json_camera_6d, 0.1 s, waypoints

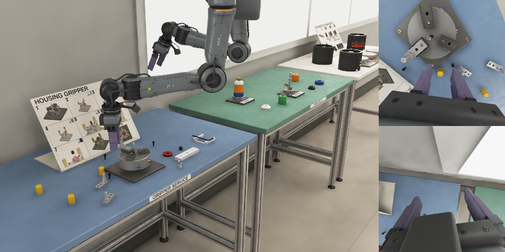R -176 -312 2099, -40 79 48, 37 -34 87, 94. L -275 66 1512, 2 93 36, 2 36 -93, 40. Base. Camera 727, -1 -93 -36
{"right": {"position": [-0.176, -0.312, 2.099], "rotation": [-0.842, -0.517, 0.153, 0.367, -0.341, 0.866], "gripper": 0.094}, "left": {"position": [-0.275, 0.066, 1.512], "rotation": [1.000, -0.023, 0.008, 0.015, 0.361, -0.933], "gripper": 0.040}, "base": [0.000, 0.000, 0.000]}

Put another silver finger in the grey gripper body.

{"right": {"position": [-0.176, -0.312, 2.099], "rotation": [-0.842, -0.517, 0.153, 0.367, -0.340, 0.866], "gripper": 0.094}, "left": {"position": [-0.294, 0.105, 1.480], "rotation": [0.864, -0.194, 0.464, 0.503, 0.302, -0.810], "gripper": 0.040}, "base": [0.000, 0.000, 0.000]}
